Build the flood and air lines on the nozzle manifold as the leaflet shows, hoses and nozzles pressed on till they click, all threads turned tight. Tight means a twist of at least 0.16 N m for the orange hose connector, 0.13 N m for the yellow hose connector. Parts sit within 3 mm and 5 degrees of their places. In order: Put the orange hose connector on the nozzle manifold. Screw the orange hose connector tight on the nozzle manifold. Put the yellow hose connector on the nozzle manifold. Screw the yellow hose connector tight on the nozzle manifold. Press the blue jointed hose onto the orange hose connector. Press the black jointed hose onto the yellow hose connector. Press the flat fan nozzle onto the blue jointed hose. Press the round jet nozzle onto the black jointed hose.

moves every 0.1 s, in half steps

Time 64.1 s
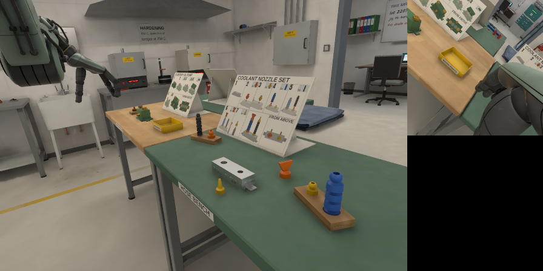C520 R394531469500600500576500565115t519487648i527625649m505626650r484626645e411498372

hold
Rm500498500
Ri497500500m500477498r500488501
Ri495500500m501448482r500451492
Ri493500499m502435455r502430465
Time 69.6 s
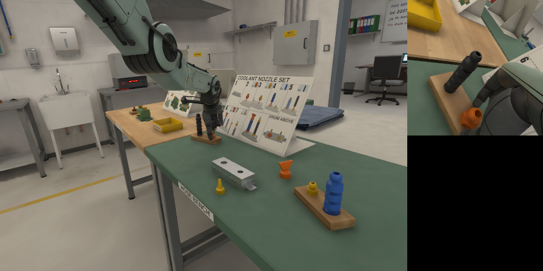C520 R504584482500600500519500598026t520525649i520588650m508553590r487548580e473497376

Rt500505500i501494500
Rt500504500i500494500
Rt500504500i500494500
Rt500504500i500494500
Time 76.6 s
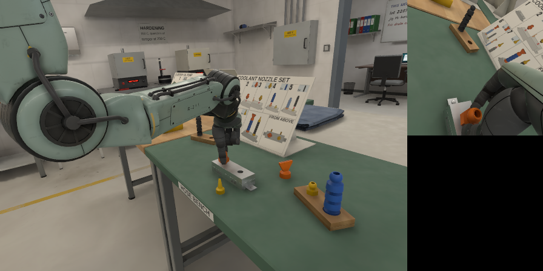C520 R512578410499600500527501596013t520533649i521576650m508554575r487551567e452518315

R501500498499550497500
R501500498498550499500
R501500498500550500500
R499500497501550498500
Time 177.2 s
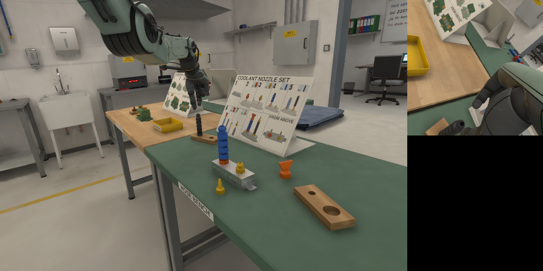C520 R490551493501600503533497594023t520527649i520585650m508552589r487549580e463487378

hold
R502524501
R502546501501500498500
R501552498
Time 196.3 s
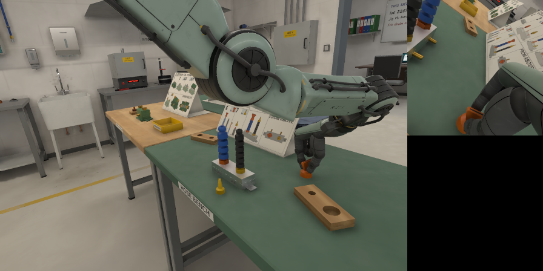C520 R571585396497600507466493594000t519541648i522565650m508552587r487548577e511509334

R500492500t501508498m500500496r500500496
R500484500t501509498i502490497m500500496r500500497
R500472500t501511497i502489496m500500496r500500497
R500464500t501512497i502489496m500500496r500501497
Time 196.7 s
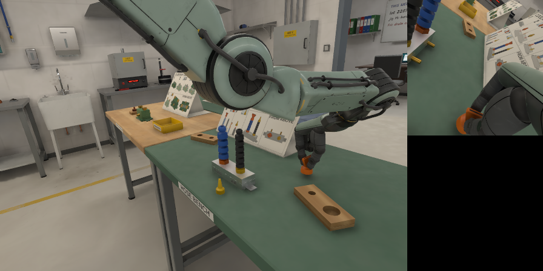C520 R571580396497600507466493594000t519542649i522564650m508552582r487548573e510510334

R502464501t502513496i502488496m500500496r500501497
R500470500t502514496i502487495m500500496r500501497
R498482499
Rm500501497r500501497
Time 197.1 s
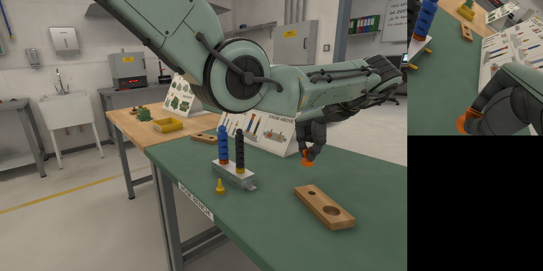C520 R571575396497600507466493594000t519542649i522564650m508552578r487550570e509511333

hold
hold
R502482501500510500500m500501499r500501499
R499464502500522500500
R488456501500528500500
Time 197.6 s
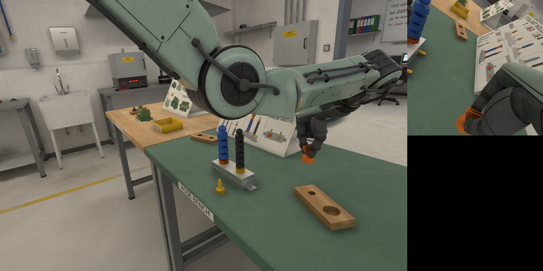C520 R572571397498600507474493596000t519542649i522564650m508554576r487551568e506514332

R478454505500530500500
R465456507500534500500
R454464511500536500500
R446470514499536502500
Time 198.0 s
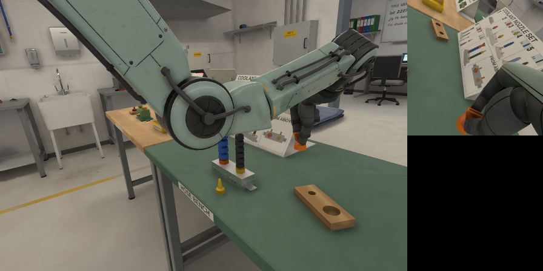C520 R565562398500600507499493600000t519542649i522564650m508554576r487551567e493523329

R442472514501538503500
R442472514500538500500
R443474512500536500500
R445474513500536500500
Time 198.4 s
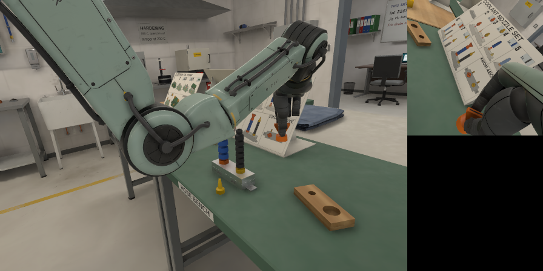C520 R552555401502600507527493596000t519542649i522564650m508554576r487551567e478531326

R444474515499536502500
R444472515499536502500
R444472515500536500500
R445474513500536500500
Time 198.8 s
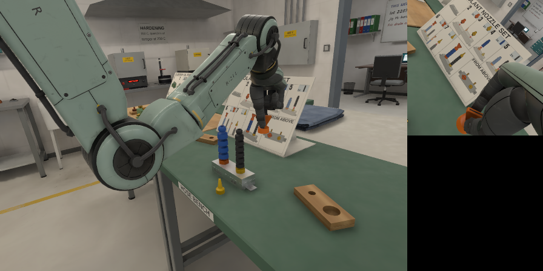C520 R539549404503600507553493584000t519542649i522564650m508554576r487551567e467535325

R443474512499536502500
R444474515499536502500
R444474515500536500500
R445472513500536500500
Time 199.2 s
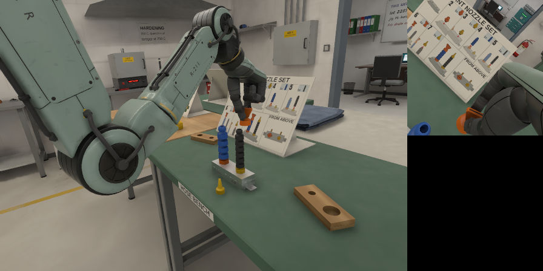C520 R528544406504600506573493568000t519542649i522564650m508554576r487551567e459536325

R445472513499536502500
R449476513499534502500
R455478514499530502500
R463482511499524502500
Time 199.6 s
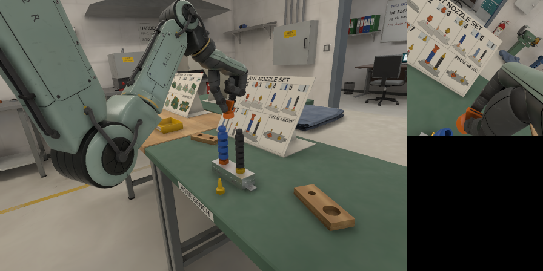C520 R516537409506600505590493544000t519542649i522564650m508554576r487551567e456535329

R474488507499516502500
R487494503499508502500
hold
R500500500
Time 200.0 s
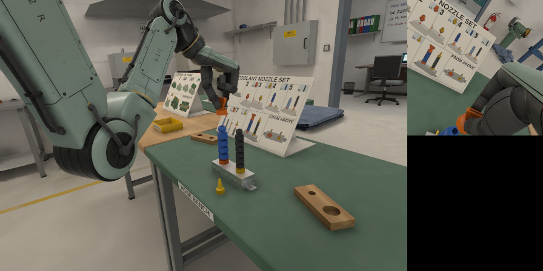C520 R512536410506600504593493536000t519542649i522564650m508554576r487551567e455535331

hold
hold
R500514500497502501500
R500534500
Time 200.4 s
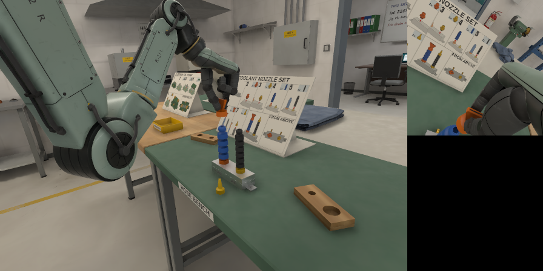C520 R512538410505600503593494536000t519542649i522564650m508554576r487551567e455535331

R500544500500502500500
R498542499500502500500
R498532499500502500500
R500520500
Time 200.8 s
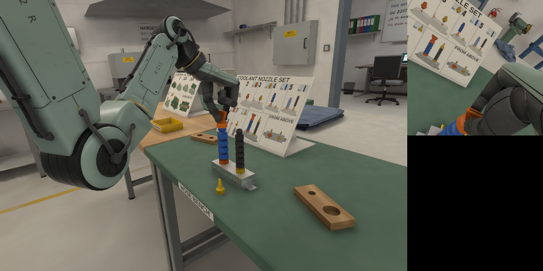C520 R512546410505600503594494534000t519542649i522564650m508554576r487551567e453536327

R500514500
R500512500
R500514500
R501518498t503513496
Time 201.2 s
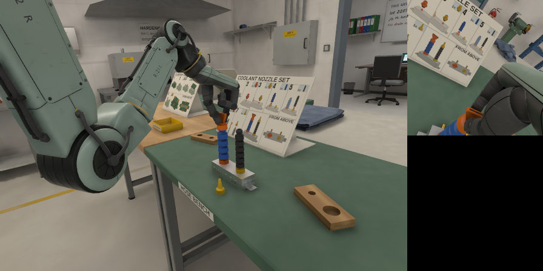C520 R512547410505600503594494534000t519542649i522564650m508554576r487551567e453536326

R501522498
R500526500
R500526500t501513496
hold
R501514498
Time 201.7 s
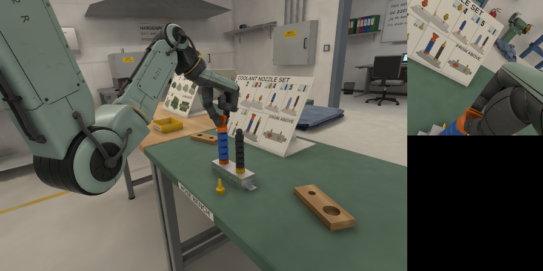C520 R512549410505600504594494534000t519542648i522564650m508554576r487551567e452537325

R503506499
R502500501
R500494500
R500492500
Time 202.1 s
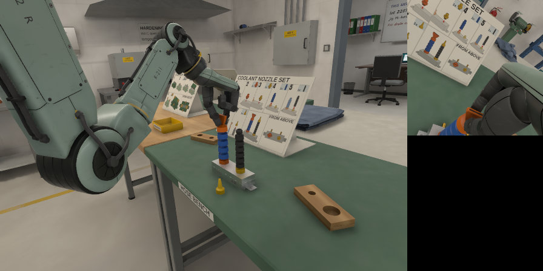C520 R512549410505600503594495534000t519542648i522564650m508554576r487551567e453537326

hold
hold
R500496500t501509498i501491497
Rt500502499i500498499
R501496498500498500500t500499500i500501500
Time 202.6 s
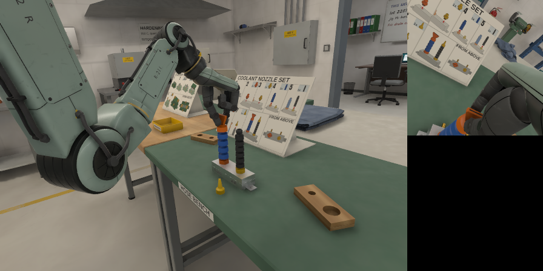C520 R512548410505600503594494534000t519541649i522564650m508554576r487551567e453536326

R500492500
R500470500i500501500
R500448496500504500500t500499500i500501500
R495444478500512500500t500497500i499504500
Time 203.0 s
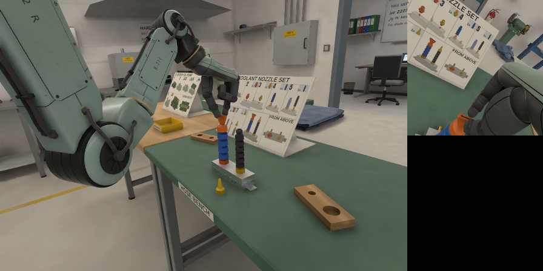C520 R512540409505600503594494533001t519540649i522566650m508554576r487551567e454536329

R490454457500520500500t501493500i499511500m500498504r500498504
R484478432498526499500t500491500i498513500m500499504r500497507
R480502414497528501500t500490500i498513500m500499509r500498509
R479516407497530501500t500494500m500500505r500499507
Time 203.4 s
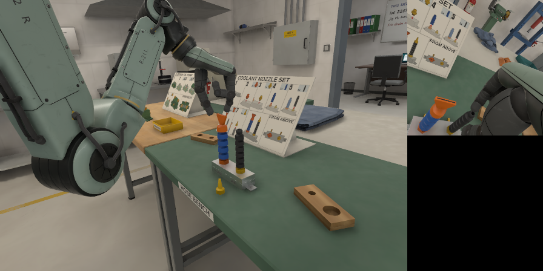C520 R508537393506600503599493514017t519530649i520580650m508553582r487548575e452537324

R481526412498532499500t500498500r500500505
R487556440498532499500m500500503r500500503
R493584470496530500500t500502500
R497598487496530500500
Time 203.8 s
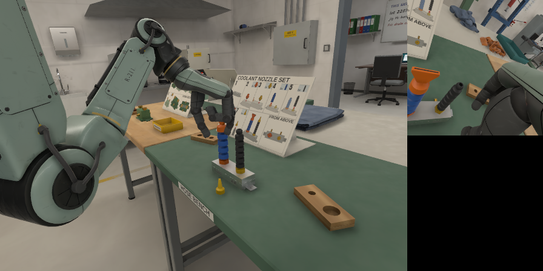C520 R506550382507600500599493490019t519529649i520582650m508552586r487548579e446538312

R499598497497530501500m500500503
R498586499498526499500
R498572499498522499500m500500503
R499556497500518500500
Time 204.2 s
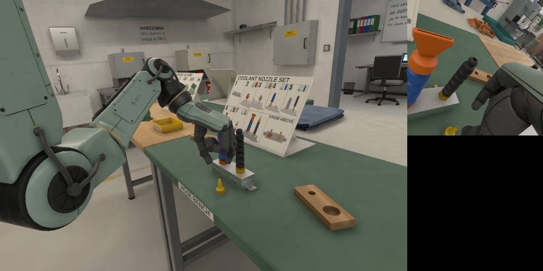C520 R506569382507600497595492471018t519530649i520582650m508552589r487548579e445538310

R500538500500512500500
R500518500500506500500
R500504500
hold
hold
